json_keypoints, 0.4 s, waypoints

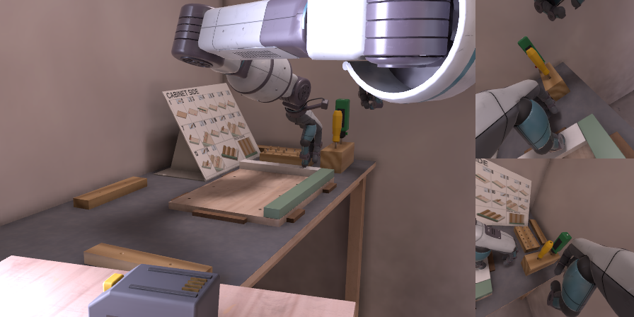R 628 -388 1066, 0 0 -100, 92 -40 0, 5, tips 24 40 133, 26 77 136, 9 54 93. L 729 -235 912, 0 1 -100, -48 88 1, 48, tips 21 -23 153, 29 -91 154, 6 -92 155. Base. Camera -449 855 1259, 80 -56 -21, -57 -82 0
{"right": {"points": [628.8, -387.6, 1185.7, 617.0, -382.6, 1065.7, 639.9, -392.7, 1065.7], "thumb": [23.9, 39.9, 133.1], "index": [26.3, 76.7, 135.6], "middle": [8.8, 54.1, 93.1]}, "left": {"points": [729.0, -236.6, 1032.1, 712.5, -205.6, 912.4, 745.6, -265.4, 911.9], "thumb": [21.3, -22.8, 152.9], "index": [29.5, -91.4, 154.3], "middle": [6.3, -91.7, 154.5]}, "base": [0.0, 0.0, 0.000]}

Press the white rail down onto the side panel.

{"right": {"points": [626.4, -387.5, 1179.9, 614.3, -382.6, 1060.0, 637.4, -392.8, 1059.9], "thumb": [23.7, 39.1, 132.7], "index": [26.7, 77.3, 134.9], "middle": [8.8, 54.2, 92.4]}, "left": {"points": [729.5, -234.5, 999.8, 714.2, -205.5, 879.9, 745.7, -262.7, 879.8], "thumb": [21.1, -25.1, 152.7]}, "base": [0.0, -0.1, 0.000]}
